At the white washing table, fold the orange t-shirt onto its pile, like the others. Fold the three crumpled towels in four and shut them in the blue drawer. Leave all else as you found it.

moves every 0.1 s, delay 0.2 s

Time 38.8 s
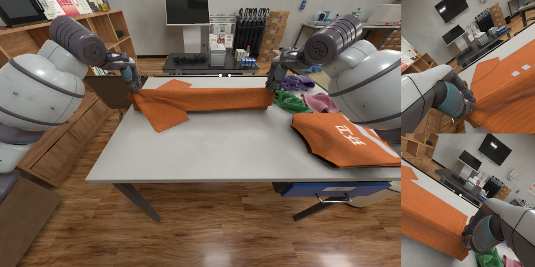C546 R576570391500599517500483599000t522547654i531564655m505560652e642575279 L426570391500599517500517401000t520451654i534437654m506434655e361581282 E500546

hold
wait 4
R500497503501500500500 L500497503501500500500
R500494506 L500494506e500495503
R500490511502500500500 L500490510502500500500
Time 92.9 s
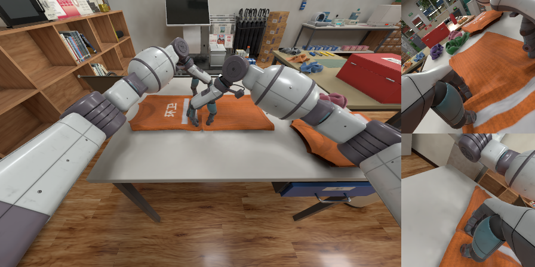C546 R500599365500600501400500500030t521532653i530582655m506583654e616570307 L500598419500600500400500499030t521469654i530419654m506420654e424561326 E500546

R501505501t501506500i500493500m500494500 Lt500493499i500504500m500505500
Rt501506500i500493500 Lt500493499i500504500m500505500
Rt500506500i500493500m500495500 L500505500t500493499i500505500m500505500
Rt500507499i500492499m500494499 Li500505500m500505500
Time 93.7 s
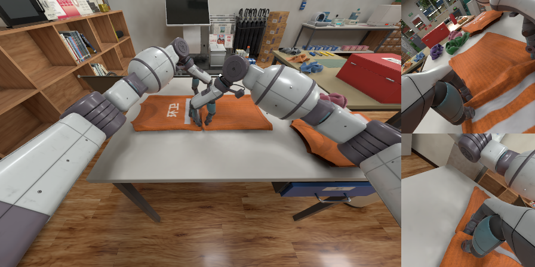C546 R500599365500600501400500500010t521540654i530569656m506571655e616570307 L500598419500600500400500499010t521461653i530429655m506431655e424561326 E500546

R501505501m500494499 Li500507499m500501499
Rm500494500 L499506501i500508499m500500499
Rm500498499 Lt501491498i500505498m500504498
Rt501512497i500492498m501496498 Lt502481494i499511495m501508497
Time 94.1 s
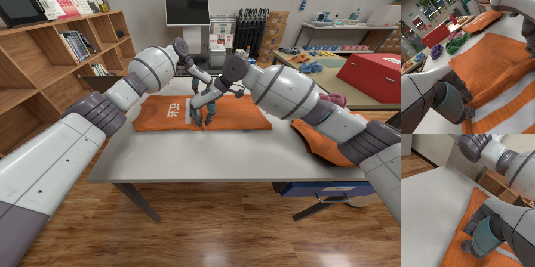C546 R500599365500600501400500500008t521539653i530569655m505566655e616570307 L500598419500600500400500500008t521461654i530433655m506434655e424561326 E500546

Rt502523493i500486495m501493496 L499505501t503471491i499517492m501511496
Rt503529490i499482492m501490495 Lt504468489i499518491m501512495
R500505500t503529490
L500506500
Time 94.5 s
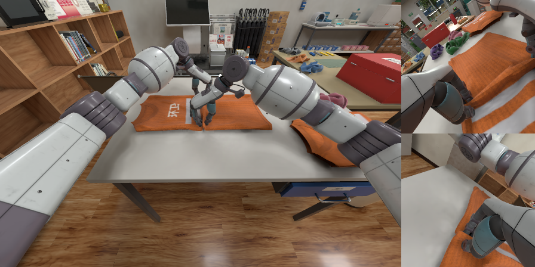C546 R500599365500600501400500500006t521541653i530567655m506566655e616570307 L500598419500600500400500499004t521459654i531435655m506435655e424561326 E500546

Ri500483493
Ri501482493 Li495518492
L499505501
hold
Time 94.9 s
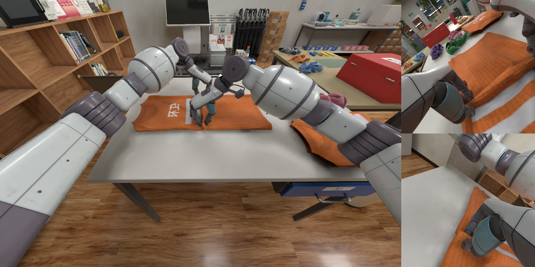C546 R500599365500600501400500500005t521541653i528568654m506565655e616570307 L500598419500600500400500499004t522459654i534435655m506435655e424561326 E500546

Rt503529490m501489495 L499506501
Lt504469489
hold
Ri497482492
L500505501i498520492
R500504501
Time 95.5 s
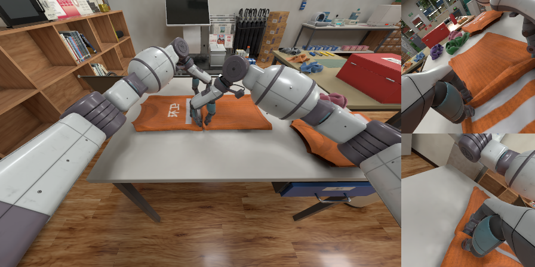C546 R500599365500600501400500500004t521542653i531567655m506566655e616570307 L500598419500600500400500500004t521459654i530434655m505435655e424561326 E500546

Ri501481492 L500506501
R500505501
Lm501511495
hold
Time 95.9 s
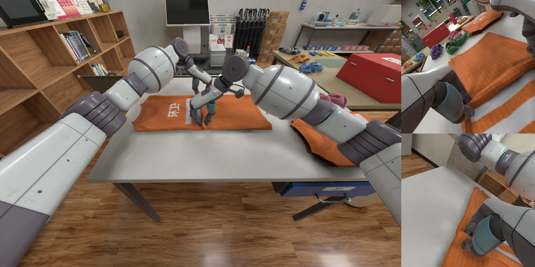C546 R500599365500600501400500500004t521542653i529567655m506565655e616570307 L500598419500600500400500500004t520459654i525435655m505436655e424561326 E500546

hold
Lt505468489
hold
L499505501i504520491
Lt505468488
Li503521491m501512494
Rt503529489
hold
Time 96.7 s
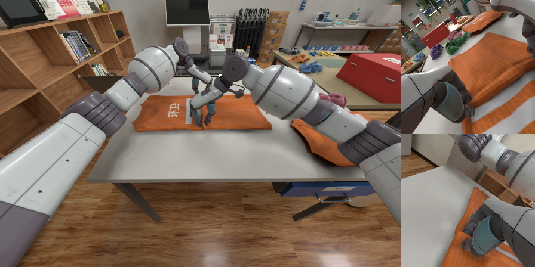C546 R500599365500600501400500500004t521542653i531567655m506565655e616570307 L500598419500600500400500500004t521459654i529435655m505436655e424561326 E500546

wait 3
R501501501499500500500 L499502502
R501498501 L499499502
R500492501 L499493502
R500486500499500500500 L499487501
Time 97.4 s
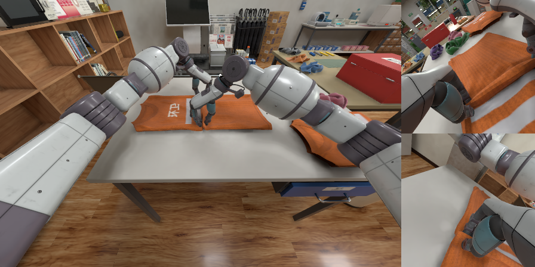C546 R500598365500600501400500500004t521542653i531567655m506566655e616570307 L500598419500600500400500500003t519459654i525434655m504437655e424561326 E500546

R500480500 L500480500
R500477500 L500478499
R500476500 L500477500
R500477500 L499477500
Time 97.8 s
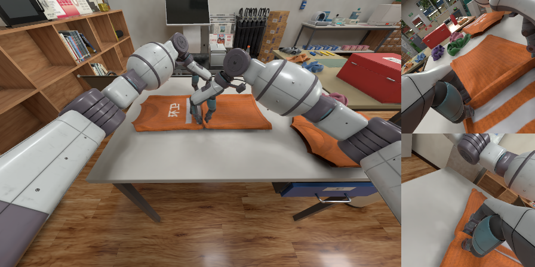C546 R500594365500600499400500500004t521542653i531567655m506566655e615568308 L500593419500600500400500500003t519459654i525434655m504437655e424558326 E500546

R500478499 L500477500
R500477499e499485505 L500477499
R500476498 L500477498
R500477498 L500477498
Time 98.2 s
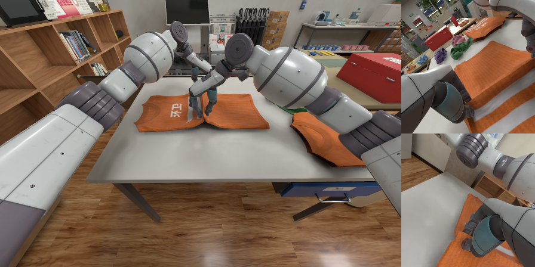C546 R500584365500600499400500500004t521542653i531567655m506566655e614564309 L500584419500600500400500500003t519459654i525434655m504437655e424554327 E500546

R500477498 L500476499e500485502
R500477498 L500477499e500484502
R500476498 L500477498
R500477497 L500477497
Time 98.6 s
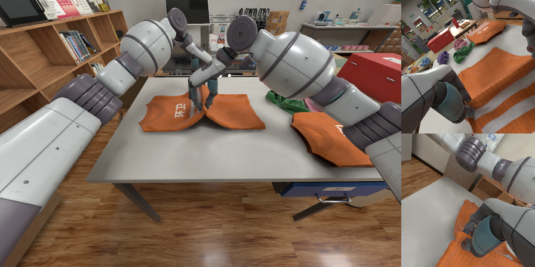C546 R500575364500600499400500500004t521542653i531567655m506566655e614559311 L500574418500600500400500500003t519459654i525434655m504437655e425549328 E500546

R500478497 L500477497
R500477498 L500478497
R500477497 L500477497
R500477497 L500477497
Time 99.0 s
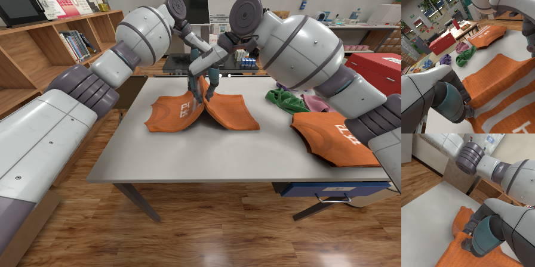C546 R500565363500600499400500500004t521542653i531567655m506566655e613554312 L500565417500600500400500499003t519459654i525434655m504437655e424544328 E500546

R500477496 L500477497
R500478496e500486502 L500478496
R500480496 L500479496
R500482497 L500482497
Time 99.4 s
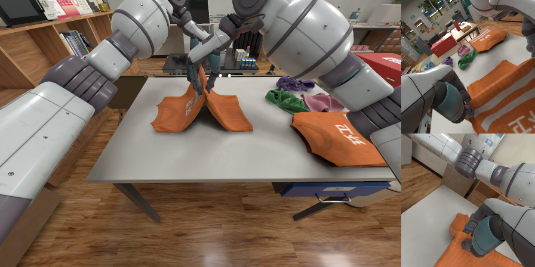C546 R500556362500600499400500500004t521542653i531567655m506566655e612550314 L500556416500600500400500500003t519459654i525434655m504437655e425539329 E500546

R499487497 L500486498
R500490499 L500491498e499491501
R500495499
R500498500 L500498499
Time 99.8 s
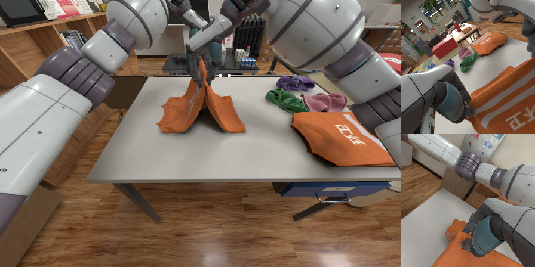C546 R500549360500600499400500500004t521542653i531567655m506566655e612545315 L500548415500600500400500500003t519459654i525434655m504437655e425536329 E500546

L500500500
hold
hold
hold
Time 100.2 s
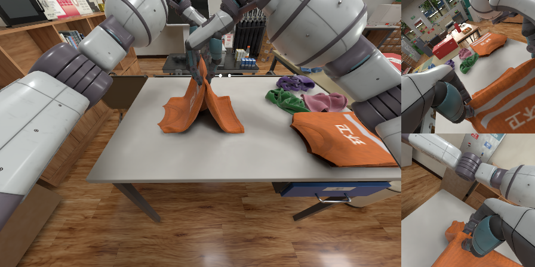C546 R500547360500600499400500500004t521542653i531567655m506566655e611545315 L500547414500600500400500500003t519459654i525434655m504437655e425534329 E500546

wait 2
R500497498 L500497499
R500493497 L500493497
R500487494 L500487495
R500484492 L500484493
R500480490 L500480491
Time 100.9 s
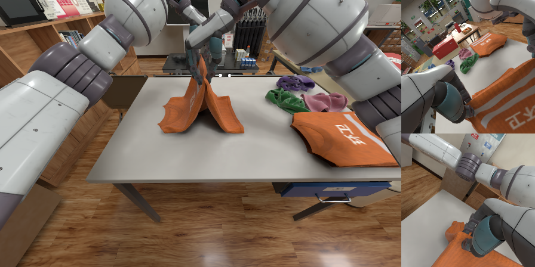C546 R500546360500600499400500500004t521542653i531567655m506566655e611544315 L500546414500600500400500500003t519459654i525434655m504437655e425534329 E500546

R500479490 L500478490
R499479491 L500478491
R500482492e499488501 L500482492500501500500
R500486494e501489500 L500487494
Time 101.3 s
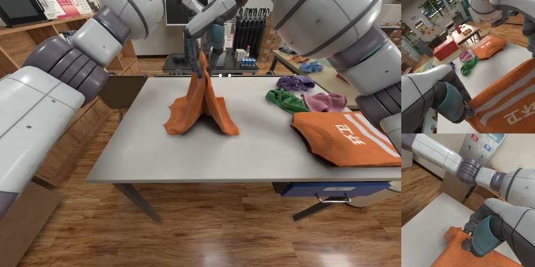C546 R500539356500600500400500500004t521542653i531567655m506566655e611541315 L500538411500600500400500499003t519459654i525434655m504437655e423531328 E500546

R500490496 L500490496
hold
R500498499
hold
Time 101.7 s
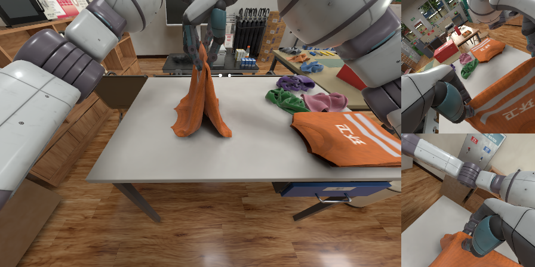C546 R500533354500600499400500500004t521542653i531567655m506566655e611536315 L500532408500600500400500500003t519459654i525434655m504437655e423528328 E500546

hold
hold
hold
R500499500 L500498500
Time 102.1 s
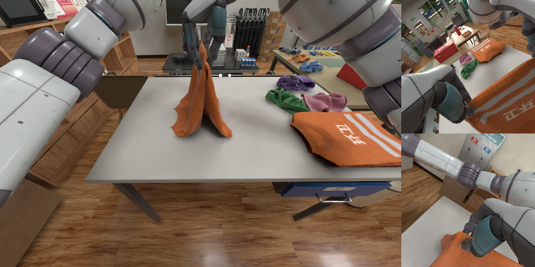C546 R500532353500600499400500500004t521542653i531567655m506566655e611536315 L500531408500600500400500500003t519459654i525434655m504437655e423528328 E500546

R500494500501500500500e494505502 L500493499e505500500
R500487499e488505503 L501486499e510498500
R500479498e485501503 L501479499e514493499
R500474499e485494503 L500474499e516487499
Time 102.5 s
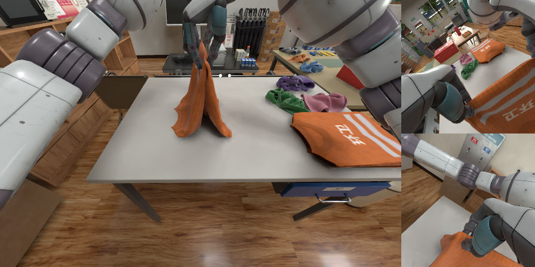C546 R500532354500600500400500500004t521542653i531567655m506566655e610538316 L500531408500600500400500500003t519459654i525434655m504437655e424529328 E500546

R500475499e487491502 L500475499e514485498
R499479500e490489501 L500478500e511484497
R499482500e493488500 L500482501e509484497
R500483500e493488499 L500482501501500501500e507484498
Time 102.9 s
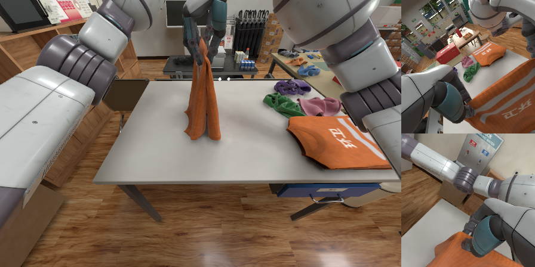C546 R500530355500600500400500500004t521542653i532567655m506566655e605544319 L500529410500600500400500500003t519459654i525434655m504437655e430532330 E500546

R500482500e494488499 L500482500e506485497
R500481500e494486499 L501481499e507484498
R500481500e494486499 L500480499e507483498
R500481500e494486499 L500481500e507482498
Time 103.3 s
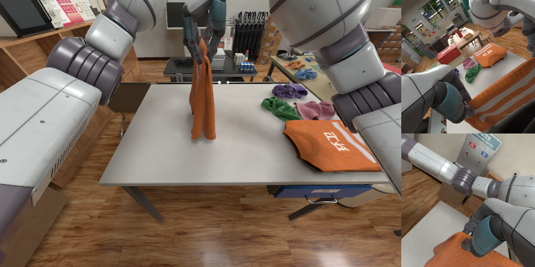C546 R500530357500600500400500500004t521542653i532567655m506566655e602547321 L500529412500600501400500500003t519459654i525434655m504437655e433533331 E500546

R500479500e493486499 L500480501e508481498
R500481500e494486499 L500482501e508482498
R500482500e494487499 L500481500e508483498
R500482500e493488499 L500483500e508484498
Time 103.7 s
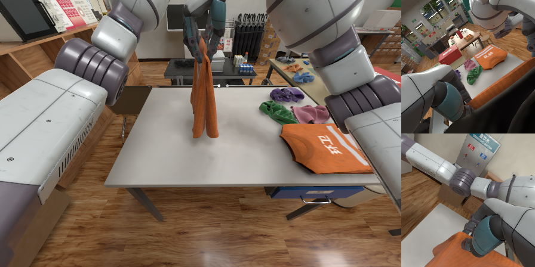C546 R500530359500600500400500500004t521542653i532567655m506566655e600549323 L500529414500600501400500500003t519459654i525434655m504437655e436534332 E500546

R500484500e492489499 L500484500e508484497
R500489501e494493498 L500490501e508489497
R500498501e495500499 L500498501499499500500e507497498
hold
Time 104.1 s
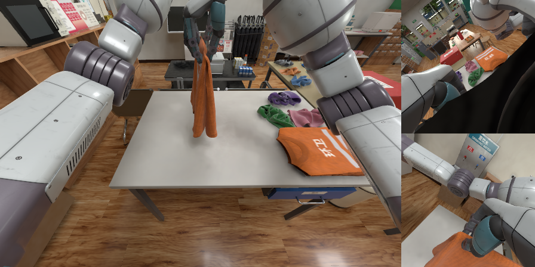C546 R500531361500600500400500500004t521542653i532567655m506566655e597553324 L500530416500600501400500501003t519459654i525434655m504437655e439535333 E500546

hold
hold
hold
hold
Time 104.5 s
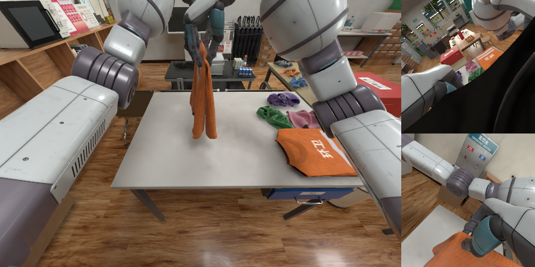C546 R500533362500600500400500500004t521542653i532567655m506566655e595555324 L500533417500600500400500500003t519459654i525434655m504437655e441537333 E500546

hold
hold
hold
hold
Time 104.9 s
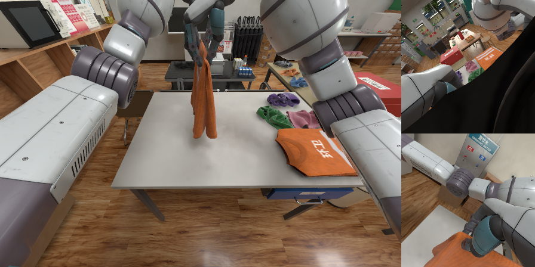C546 R500533362500600500400500500004t521542653i532567655m506566655e595555324 L500532417500600500400500500003t519459654i525434655m504437655e441537333 E500546

hold
hold
hold
hold
hold
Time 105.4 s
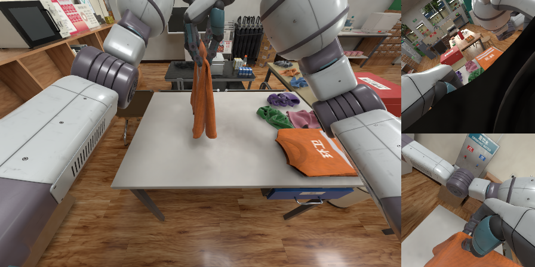C546 R500533362500600500400500500004t521542653i532567655m506566655e595555324 L500532417500600500400500500003t519459654i525434655m504437655e441537333 E500546

R498499497 L498499497
R496499493 L496499494e490505499
R493499489 L494499489e481506499
R492499486 L491499486e475507498
R490499482 L490500482e471509497
R489500480 L488500481e469508496
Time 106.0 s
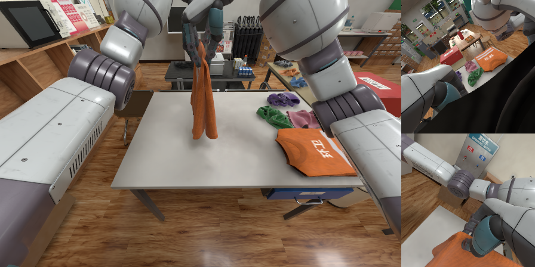C546 R499533360500600500400500500004t521542653i532567655m506566655e595555324 L498532414500600500400500500003t519459654i525434655m504437655e437538333 E500546

R488500479 L488500479e467508494
R488500479 L488499479e473509495
R488499479 L488500479e473508494
R488499479 L488499480e472505493
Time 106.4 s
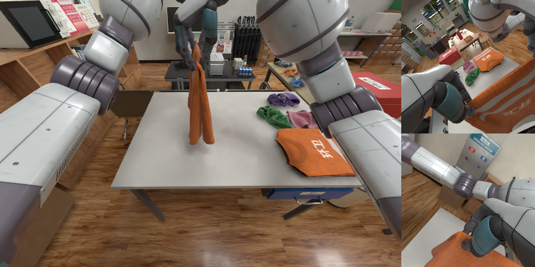C546 R495533352500600501400500500004t521542653i532567655m506566655e594555325 L494532407499600501400499500003t519459654i525434655m504437655e425541332 E500546

R488499479 L488499480e472504492
R488499479499500500500 L488499479e473503492
R488498480 L488499479e471500491
R489499480 L488499479e474502491
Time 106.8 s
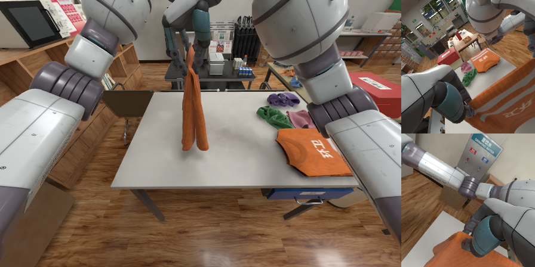C546 R490533344500600500400500500004t521542653i532567655m506566655e593556325 L490532398500600501400500500003t519459654i525434655m504437655e414544329 E500546

R488500479 L488499480e479505492
R489499479 L488499480
R489500479 L488500480
R488499480 L488500480
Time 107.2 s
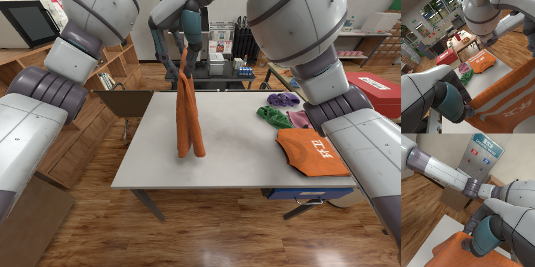C546 R485532335500600500400500500004t521542653i532567655m506566655e590555326 L485532390500600501400500500003t519459654i525434655m504437655e404545325 E500546

R489500482 L489500481
R491499484 L491499484
R493500487 L493499488
R495500491 L496500492
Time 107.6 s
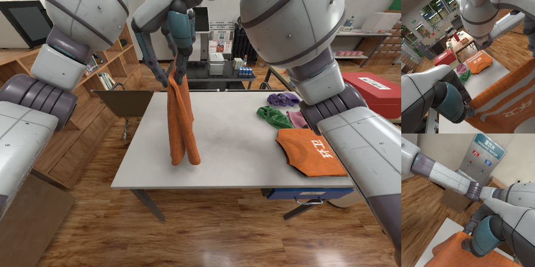C546 R480532327500600500400500500004t521542653i532567655m506566655e587555327 L480532382500600500400500500003t519459654i525434655m504437655e397548322 E500546

R498500496 L498500496
L499500499
hold
R500500500
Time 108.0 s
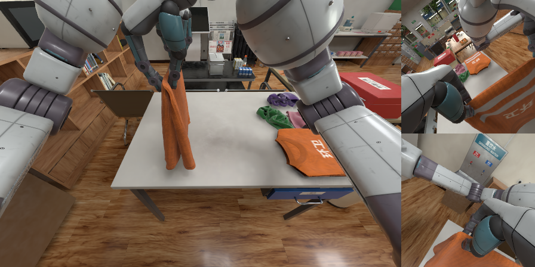C546 R478532323500600500400500500004t521542653i532567655m506566655e586554328 L478532378500600500400500500003t519459654i525434655m504437655e394550321 E500546

hold
hold
B500499500
B500497500
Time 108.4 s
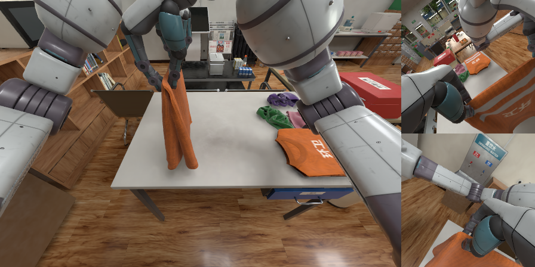C546 R478532323500600500400500500004t521542653i532567655m506566655e586554328 L478532378500600500400500500003t519459654i525434655m504437655e394550321 E500546

B500495500
B500492500
B500488500
B500485500
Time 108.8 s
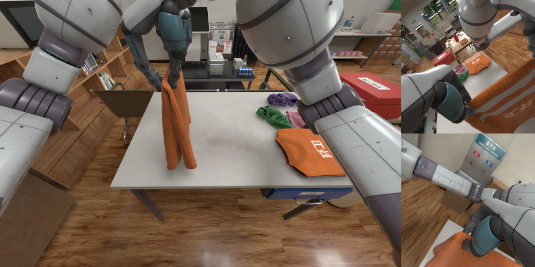C546 R478532323500600500400500500004t521542653i532567655m506566655e586554328 L478532378500600500400500500003t519459654i525434655m504437655e394550321 E500546

B500482500
B500479500
B500476500
B500473500
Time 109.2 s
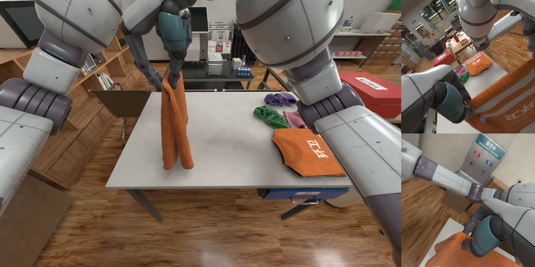C546 R478532323500600500400500500004t521542653i532567655m506566655e586554328 L478532378500600500400500500003t519459654i525434655m504437655e394550321 E500546

B500470500
B500468500
B500466499
B500465499
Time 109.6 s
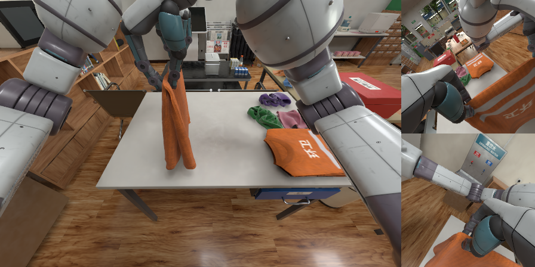C546 R478532323500600500400500500004t521542653i532567655m506566655e586554328 L478532378500600500400500500003t519459654i525434655m504437655e394550321 E500546

B500463500
B500461500
B500460500
B500459500
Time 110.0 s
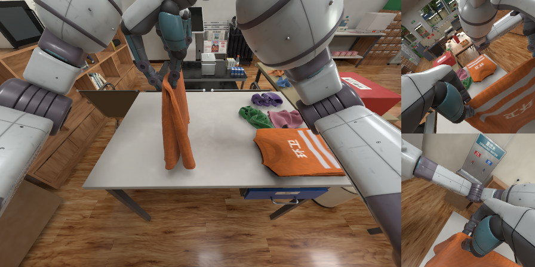C546 R478532323500600500400500500004t521542653i532567655m506566655e586554328 L478532378500600500400500500003t519459654i525434655m504437655e394550321 E500546

B500458500
B500458500
B500458500
B500458500
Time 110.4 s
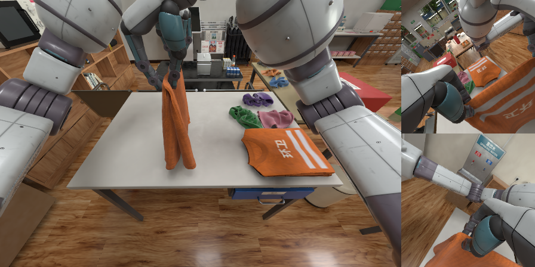C546 R478532323500600500400500500004t521542653i532567655m506566655e586554328 L478532378500600500400500500003t519459654i525434655m504437655e394550321 E500546

B500458500
B500458500
B500459499
B500461499
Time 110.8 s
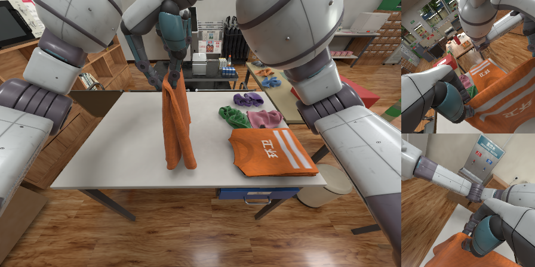C546 R478532323500600500400500500004t521542653i532567655m506566655e586554328 L478532378500600500400500500003t519459654i525434655m504437655e394550321 E500546

B500463500
B500464500
B500465500
B500468500
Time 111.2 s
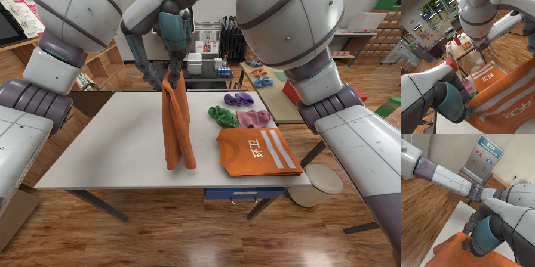C546 R478532323500600500400500500004t521542653i532567655m506566655e585554328 L478532378500600500400500500003t519459654i525434655m504437655e394550321 E500546

B500470500
B500473500
B500475500
B500478500
